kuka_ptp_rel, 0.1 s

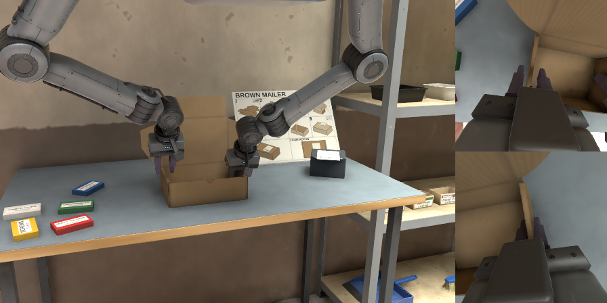R joints 26 30 -89 85 6 -56 85, 399 -109 35, 50 -1 -86, -1 -100 0, 15. L joints 27 39 -87 103 1 -63 86, 381 123 102, 50 -1 -87, -2 -100 0, 30. Torso joints 648. Base. Camera -779 305 467, 92 -30 -26, -31 -95 0

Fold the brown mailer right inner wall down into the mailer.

R: GRIP(8.4)
